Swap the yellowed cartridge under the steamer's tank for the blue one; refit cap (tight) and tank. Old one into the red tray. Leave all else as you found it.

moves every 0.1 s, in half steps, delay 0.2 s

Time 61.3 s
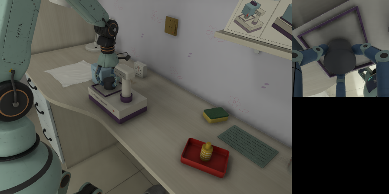C532 R459619470500600500477500403048t500468646i527515646m472517646e418501418

hold
hold
hold
R497500501500504500500t500524490i470485484m530479483
R496498502500506500500t500510497i486493495m513490495
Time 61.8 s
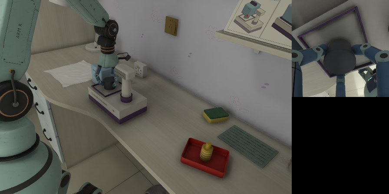C532 R459619470500600500477500403048t500467646i527516646m472517646e418501418

R496498502500504500500t500499500i501500500m499500500
R497500501500496500500t500497500i502501500m498501500
R497500501500468500500t500496500i503502500m496502500
R497500501502436501500t500496500
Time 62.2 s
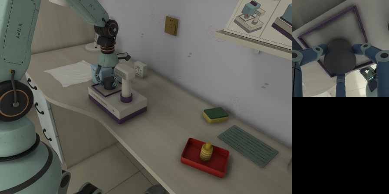C532 R459619471500600500476500403053t500465646i529517646m471518646e418501418

R500500500502412501500t500498500
R500500500500398500500
R500500500500394500500i501501500m499500500
R500500500500390500500
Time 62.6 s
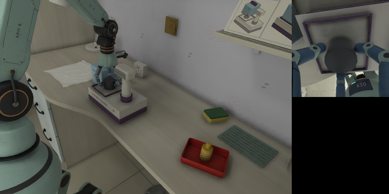C532 R459619471500600500527500404059t500462646i532518646m468520646e418501418

R500500500500392500500i501501500
R500500500500390500500t500499500i502500500m499500500
R500500500500390500500
R500500500500390500500i501500500
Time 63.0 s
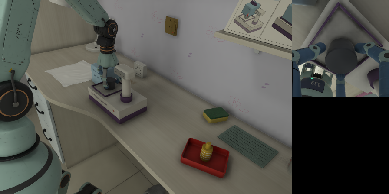C532 R459619471500600500589500455060t500462646i532519646m467519646e418501418

R500500500500392500500
R500500500500392500500
R500500500500390500500
R500500500500392500500
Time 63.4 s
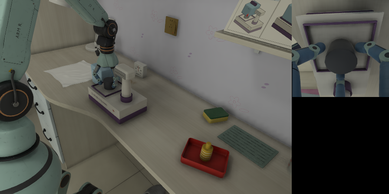C532 R459619471501600500593499536062t500461646i534519646m466519646e418501418

R500500500500394500500
R500500500500390500500
R502500501500392500500
R502500501500390500500
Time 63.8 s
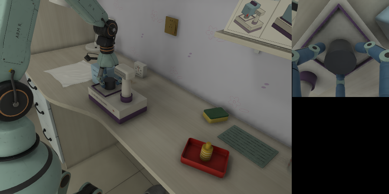C532 R459619471501600501526499596062t500461646i533519646m466519646e418501418

R500500500500392500500
R498500499498394499500
R500500500498406499500
R500500500500424500500
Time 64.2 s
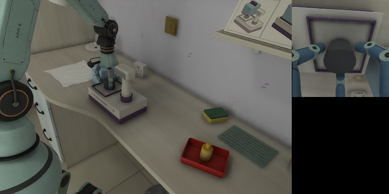C532 R459619471500600500446500584062t500461646i533519646m466519646e418501418

R500500500500454500500
hold
R500500500500498500500
hold
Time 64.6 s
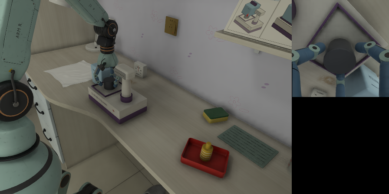C532 R459619471501600500419500559062t500461646i533519646m466519646e418501418

hold
R500500500500504500500t500505500i496498500m504497500
R500500500500506500500t500502500i497498500m503498500
Rt500512497i485491495m515491495
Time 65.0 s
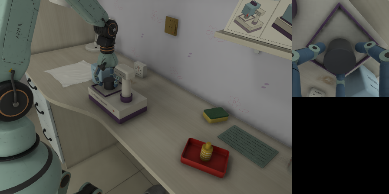C532 R459619471500600500420500561057t500463646i532518646m468518646e418501418

R500500500500504500500t500504500i496498500m504498500
R500500500500524500500t500501500i499500500m502499500
R500498500500548500500t500512497i485492495m516491495
R500500500500572500500t500524491i471484486m529482485
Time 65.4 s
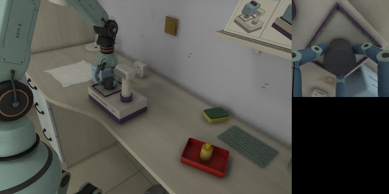C532 R459619471500600500430500571052t500465646i529516646m471518646e418501418

R500500500500590500500t500529487i465481480m535478479
R500500500500598500500
R500500500500600500500
R500500500500600500500
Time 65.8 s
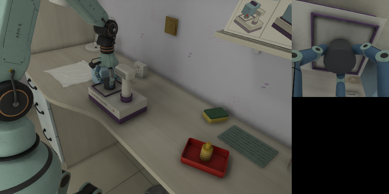C532 R459619471501600500481500598048t500467646i527516645m472517646e418501418

R500500500500602500500t500527488
R500500500500600500500
R498500499500600500500
R498500499500600500500
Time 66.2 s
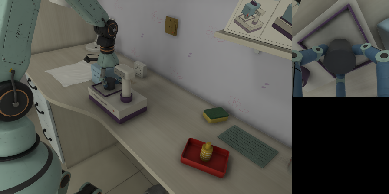C532 R459619471501600500555500584048t500467645i527516645m472517646e418501418

R499500497500600500500
R498500499500600500500
R498500499500600500500
R498500499500600500500
